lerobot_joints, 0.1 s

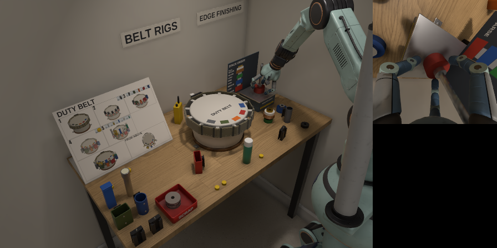R joints 26 43 88 37 24 -59, 598 -243 107, 42 2 -91, 90 3 42, 64, tips 0 -40 147, 35 20 147, -34 20 147. Torso joints 284. Camera -252 790 832, 67 -45 -59, -58 -81 -4
{"j1.pos": 25.8, "j2.pos": 43.0, "j3.pos": 87.9, "j4.pos": 37.5, "j5.pos": 24.3, "j6.pos": -59.2, "grip.pos": 45, "thumb_x.pos": 0.0, "thumb_y.pos": -39.8, "thumb_z.pos": 146.9, "index_x.pos": 34.6, "index_y.pos": 20.4, "index_z.pos": 146.8, "middle_x.pos": -34.5, "middle_y.pos": 20.5, "middle_z.pos": 146.6, "t1.pos": 284.5}

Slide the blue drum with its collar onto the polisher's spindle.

{"j1.pos": 26.0, "j2.pos": 39.6, "j3.pos": 88.2, "j4.pos": 33.7, "j5.pos": 26.9, "j6.pos": -55.2, "grip.pos": 45, "thumb_x.pos": 0.0, "thumb_y.pos": -39.6, "thumb_z.pos": 146.4, "index_x.pos": 35.0, "index_y.pos": 20.8, "index_z.pos": 146.8, "middle_x.pos": -34.0, "middle_y.pos": 20.5, "middle_z.pos": 146.8, "t1.pos": 284.5}
